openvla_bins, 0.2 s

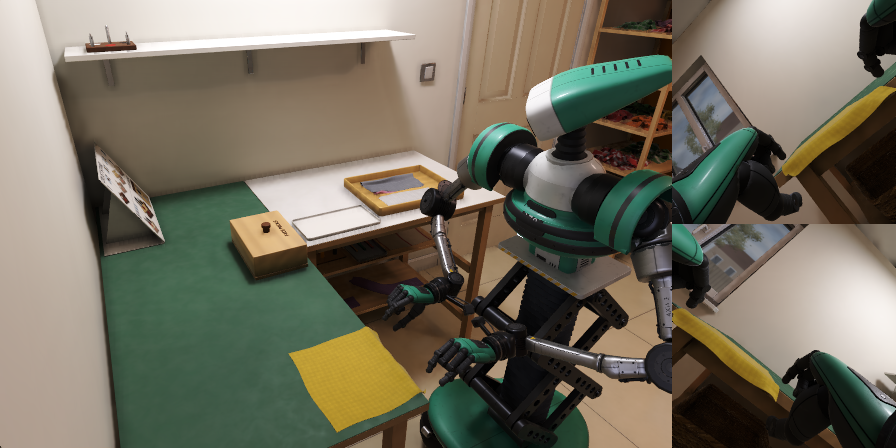R 149 260 1246, -72 69 -5, -49 -56 -67, 32, tips 15 14 124, 15 79 125, 7 44 74, -10 40 66, -21 39 60. L 235 348 1083, -71 70 -6, 57 62 54, 32, tips 15 -14 125, 15 -79 125, 6 -43 74, -10 -40 66, -21 -39 59. Base. Camera 815, 0 -88 -47

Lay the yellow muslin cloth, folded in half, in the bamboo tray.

120 132 126 124 124 137 85 128 128 128 128 128 128 128 128 128 128 128 128 128 128 128 119 132 127 122 123 138 84 128 128 128 128 128 128 128 128 128 128 128 128 128 128 128 128 128 128
